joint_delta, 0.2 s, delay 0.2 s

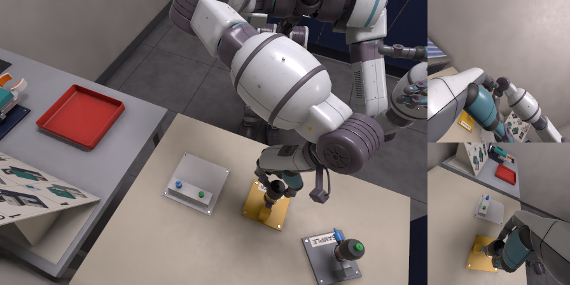R joints 152 19 -114 74 112 -107 170, 834 -98 133, 14 18 -97, -51 -83 -23, 22, tips 19 28 153, 24 86 155, 9 56 79. L joints 80 16 9 133 66 -85 86, 629 112 362, 8 -100 -5, -99 -8 -6, 119, tips 21 13 152, 30 -130 154, 6 -130 154. Torso joints 271. Camera 1098 -239 744, -52 -5 -85, -12 99 2

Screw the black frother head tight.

R499500501498503500503503t505493503i497510502m500499504
